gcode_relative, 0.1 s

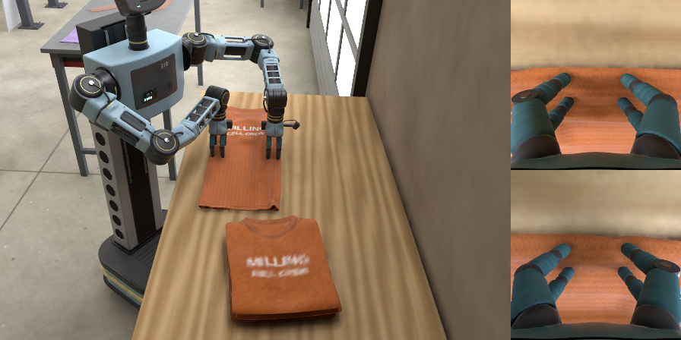R 259 153 19, 0 0 -100, -58 82 0, 63, tips 18 -40 131, 19 39 131, -19 40 131, -19 -39 131. L 430 272 20, 0 0 -100, 57 -82 0, 62, tips 18 39 131, 19 -39 131, -19 -40 131, -19 40 131. Base. Camera 1233 -957 1018, -47 65 -60, 80 60 3

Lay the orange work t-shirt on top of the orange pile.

T1 G91 G1 X0.2 Y-0.3 Z-1.7 A0.0 B0.0 C0.0 S63.4
T2 G91 G1 X0.0 Y0.0 Z-1.0 A0.0 B0.0 C0.0 S62.8
